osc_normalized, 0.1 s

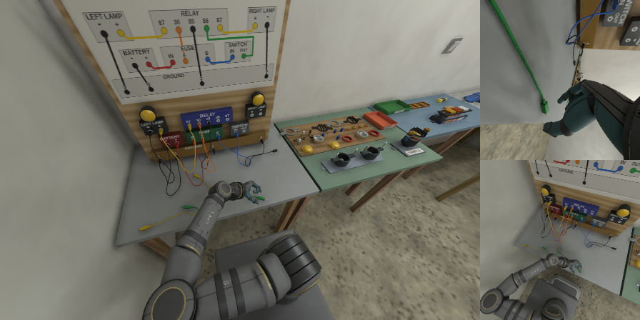R 339 -30 38, -37 -59 -72, 85 -53 1, 29, tips 13 11 105, 13 68 106, 5 36 63. Base. Head -15 48. Camera 15 139 668, 65 -17 -74, -26 -97 0

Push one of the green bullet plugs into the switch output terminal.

[0.009, -0.024, -0.028, 0.013, -0.001, 0.014, 0.46, 0.000, 0.000, 0.000, 0.000, 0.000, 0.000, 0.000, 0.000, 0.000, 0.000, 0.000, 0.000, 0.000, 0.000]
